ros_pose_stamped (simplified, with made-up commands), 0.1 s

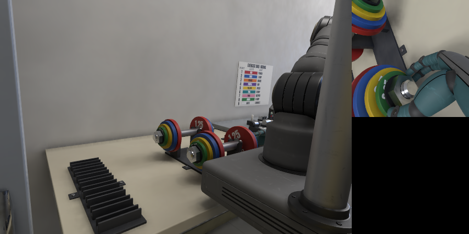R 266 -131 97, -2 100 0, 56 1 -83, 55, tips 13 6 104, 20 73 105, 5 73 105. Base. Camera -157 498 301, 80 -57 -18, -57 -82 4
pose: {position: {x: 0.2664, y: -0.1312, z: 0.0967}, orientation: {x: -0.674, y: -0.211, z: -0.201, w: 0.679}}
gripper: {position: 0.0548}
thumb: {thumb_x: 0.0132, thumb_y: 0.0056, thumb_z: 0.1044}
index: {index_x: 0.0198, index_y: 0.0731, index_z: 0.1053}
middle: {middle_x: 0.0050, middle_y: 0.0731, middle_z: 0.1054}
base: {forward: 0.0000, left: 0.0000, turn_left: 0.000}

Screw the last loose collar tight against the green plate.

pose: {position: {x: 0.2658, y: -0.1313, z: 0.0976}, orientation: {x: -0.605, y: -0.363, z: -0.360, w: 0.611}}
gripper: {position: 0.0485}
thumb: {thumb_x: 0.0132, thumb_y: 0.0116, thumb_z: 0.1044}
index: {index_x: 0.0198, index_y: 0.0711, index_z: 0.1053}
middle: {middle_x: 0.0050, middle_y: 0.0713, middle_z: 0.1054}
base: {forward: 0.0000, left: -0.0001, turn_left: 0.000}
